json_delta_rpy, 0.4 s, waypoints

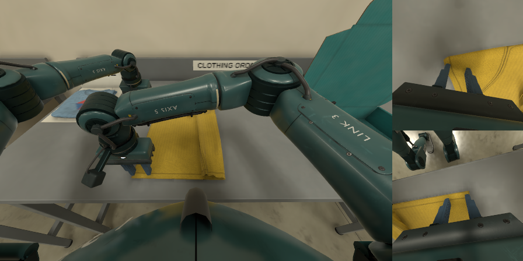R 304 159 24, 2 -1 -100, -1 100 -1, 35. L 652 246 16, 20 0 -98, 0 -100 0, 35. Base. Head 0 45. Camera 110 0 381, 71 0 -71, 0 -100 0

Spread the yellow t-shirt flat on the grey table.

{"right": {"position": {"x": 4.0, "y": 1.8, "z": -12.0}}, "left": {"position": {"x": 0.0, "y": 0.0, "z": -2.0}}, "base": {"forward": -0.1, "left": -0.1, "turn_left": 0.0}}
